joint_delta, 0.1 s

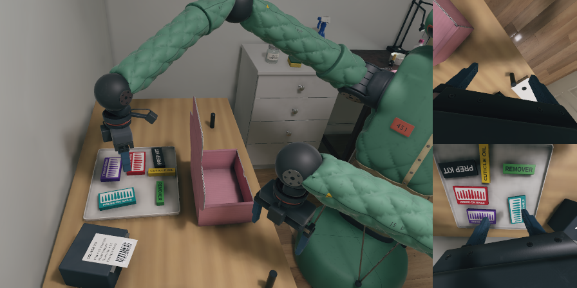R joints -49 136 29 74 127 -73 32, 890 -564 124, 0 1 -100, 40 92 0, 69. L joints 93 15 -82 89 92 -98 74, 782 -122 119, 0 0 -100, 0 100 0, 110. Torso joints 458. Base. Camera 1224 34 702, -61 -50 -61, -67 73 8

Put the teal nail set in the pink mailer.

R451532513455514518523500 L500500500500500500501500 B500500500
